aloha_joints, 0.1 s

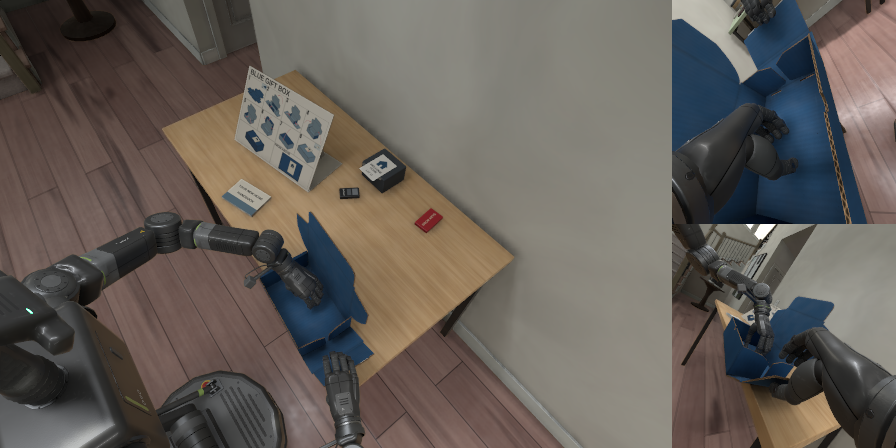R joints 9 52 -15 104 127 -44 -74, 431 -190 97, 28 65 -71, 36 61 70, 41, tips 15 18 125, 21 74 125, 4 74 126, -12 75 122, -28 77 109. L joints 59 29 -66 87 74 -59 -28, 501 38 18, 6 1 -100, -26 97 -1, 41, tips 15 -19 125, 22 -75 125, 4 -74 125, -13 -74 122, -28 -76 110. Torso joints 264. Base. Camera 310 -396 1091, 33 45 -83, 79 -61 -1
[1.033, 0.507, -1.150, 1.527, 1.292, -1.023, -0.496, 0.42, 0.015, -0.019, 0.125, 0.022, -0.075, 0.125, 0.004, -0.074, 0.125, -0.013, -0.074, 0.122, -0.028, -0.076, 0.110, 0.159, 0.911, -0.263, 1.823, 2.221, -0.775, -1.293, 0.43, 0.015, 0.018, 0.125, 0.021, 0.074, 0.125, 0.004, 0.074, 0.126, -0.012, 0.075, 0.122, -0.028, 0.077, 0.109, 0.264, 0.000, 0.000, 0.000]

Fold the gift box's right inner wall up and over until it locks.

[1.001, 0.509, -1.149, 1.508, 1.304, -0.985, -0.537, 0.26, 0.015, -0.028, 0.124, 0.021, -0.074, 0.125, 0.004, -0.075, 0.125, -0.013, -0.074, 0.122, -0.028, -0.076, 0.110, 0.322, 0.927, -0.396, 1.916, 2.118, -0.674, -1.094, 0.41, 0.015, 0.020, 0.124, 0.021, 0.074, 0.125, 0.004, 0.075, 0.125, -0.012, 0.075, 0.122, -0.027, 0.076, 0.109, 0.263, 0.000, 0.000, 0.000]
